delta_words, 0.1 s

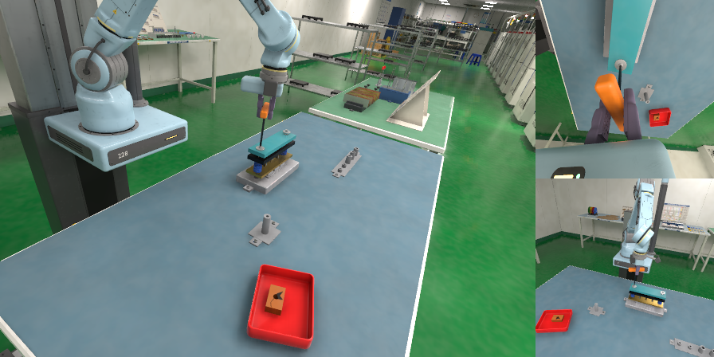R 34 259 758, -1 100 -1, 99 1 -13, 17. Base. Camera 486, 7 52 85, 99 -13 0

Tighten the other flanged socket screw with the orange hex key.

R up 8 away 1 ccw 4 close 17 B500500500
